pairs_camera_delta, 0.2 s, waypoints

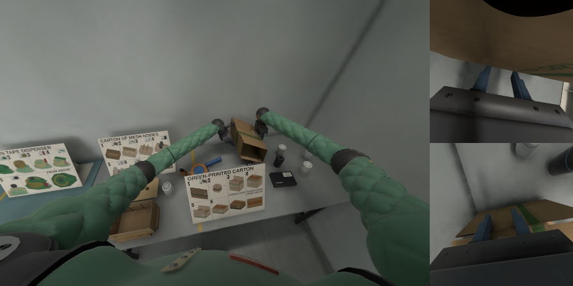R 339 -52 1073, 15 64 76, 21 73 -65, 44. L 125 -9 1053, 52 49 70, 20 73 -66, 44. Base. Camera 1674, 0 -67 -74

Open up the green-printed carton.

R: position x=+6 y=-3 z=-1 rotation rx=+2.2 ry=+7.2 rz=-6.5 | L: position x=-21 y=+27 z=+24 rotation rx=+0.1 ry=+0.1 rz=-0.1 | base forward=+0 left=+0 turn_left=+0.0
